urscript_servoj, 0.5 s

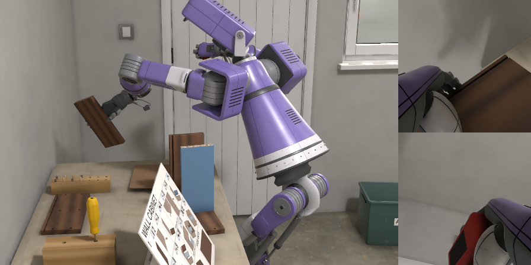R joints 72 62 -19 137 23 -80 -17, 539 -319 391, 66 -67 -34, 74 65 16, 33, tips 0 21 122, 24 65 125, 7 74 126, -14 66 121. L joints 131 21 -124 83 54 -92 30, 612 254 188, -13 91 -39, -93 3 37, 96, tips 15 18 120, 22 -113 120, 4 -112 123, -12 -111 119. Torso joints 391. Base. Camera -1061 1599 791, 62 -73 -29, -76 -65 -1
servoj([1.2541, 1.0768, -0.3391, 2.3840, 0.4051, -1.4013, -0.2880]) # right
rq_move(167) # right
set_thumb([0.000, 0.021, 0.122]) # right
set_index([0.024, 0.065, 0.125]) # right
set_middle([0.007, 0.074, 0.126]) # right
set_ring([-0.014, 0.066, 0.121]) # right
servoj([2.2858, 0.3656, -2.1565, 1.4417, 0.9451, -1.6107, 0.5248]) # left
rq_move(0) # left
set_thumb([0.015, 0.018, 0.120]) # left
set_index([0.022, -0.113, 0.120]) # left
set_middle([0.004, -0.112, 0.123]) # left
set_ring([-0.012, -0.111, 0.119]) # left
set_torso([0.391])
set_base([0.000, 0.000, 0.0000])

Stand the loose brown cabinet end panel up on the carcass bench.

servoj([1.2545, 1.0774, -0.3381, 2.3856, 0.4063, -1.4029, -0.2878]) # right
rq_move(207) # right
set_thumb([0.014, 0.071, 0.099]) # right
set_index([0.020, 0.038, 0.113]) # right
set_middle([0.006, 0.054, 0.119]) # right
set_ring([-0.011, 0.058, 0.119]) # right
servoj([2.1979, 0.2892, -2.3334, 1.4120, 0.7793, -1.8131, 0.7715]) # left
set_thumb([0.012, 0.000, 0.124]) # left
set_index([0.022, -0.101, 0.124]) # left
set_middle([0.004, -0.100, 0.125]) # left
set_ring([-0.012, -0.104, 0.121]) # left
set_base([0.000, 0.000, 0.0001])
